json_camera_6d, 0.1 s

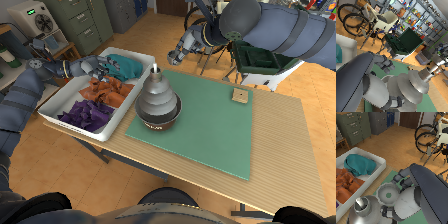R 31 -191 466, -56 42 71, 12 -81 57, 33, tips 15 14 124, 16 79 125, 6 45 63, -10 43 55, -22 42 51. L -215 -148 530, 90 42 9, -31 78 -55, 60, tips 15 -9 124, 24 -84 126, 6 -84 125, -10 -40 66, -22 -39 59. Base. Camera 628, 0 -58 -82
{"right": {"position": [0.031, -0.191, 0.466], "rotation": [-0.817, -0.408, -0.407, 0.120, -0.812, 0.571], "gripper": 0.033, "thumb": [0.015, 0.014, 0.124], "index": [0.016, 0.079, 0.125], "middle": [0.006, 0.045, 0.063], "ring": [-0.010, 0.043, 0.055], "little": [-0.022, 0.042, 0.051]}, "left": {"position": [-0.215, -0.148, 0.530], "rotation": [0.303, -0.463, -0.833, -0.308, 0.780, -0.545], "gripper": 0.060, "thumb": [0.015, -0.009, 0.124], "index": [0.024, -0.084, 0.126], "middle": [0.006, -0.084, 0.125], "ring": [-0.010, -0.040, 0.066], "little": [-0.022, -0.039, 0.059]}, "base": [0.000, 0.000, 0.000]}

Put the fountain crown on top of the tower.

{"right": {"position": [-0.005, -0.196, 0.443], "rotation": [-0.818, -0.324, -0.475, -0.010, -0.817, 0.576], "gripper": 0.018, "thumb": [0.016, 0.029, 0.122], "index": [0.016, 0.064, 0.123], "middle": [0.006, 0.044, 0.063], "ring": [-0.010, 0.043, 0.055], "little": [-0.021, 0.042, 0.051]}, "left": {"position": [-0.215, -0.148, 0.530], "rotation": [0.303, -0.464, -0.833, -0.308, 0.779, -0.546], "gripper": 0.060, "thumb": [0.015, -0.009, 0.124], "index": [0.024, -0.084, 0.126], "middle": [0.006, -0.084, 0.126], "ring": [-0.010, -0.040, 0.066], "little": [-0.022, -0.039, 0.059]}, "base": [0.000, 0.000, 0.000]}
